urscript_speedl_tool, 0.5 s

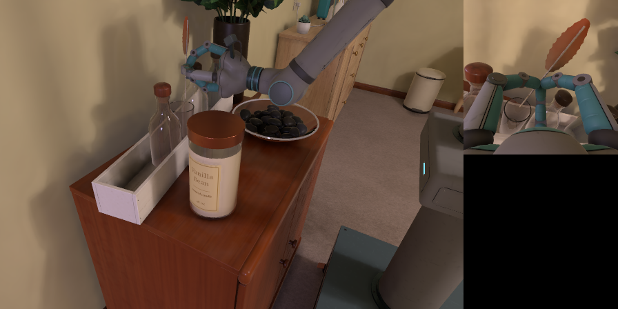R -105 275 802, -93 2 37, 37 12 92, 1, tips 0 -12 161, 8 6 162, -8 5 162. Camera 522, 4 56 82, 100 -6 0

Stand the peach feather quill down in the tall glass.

speedl(in_tool([-0.102, 0.013, -0.008, 0.00, 0.01, -0.17]), a=5)
rq_move(255)
set_thumb([0.000, 0.000, 0.000])
set_index([0.000, 0.000, 0.000])
set_middle([0.000, 0.000, 0.000])
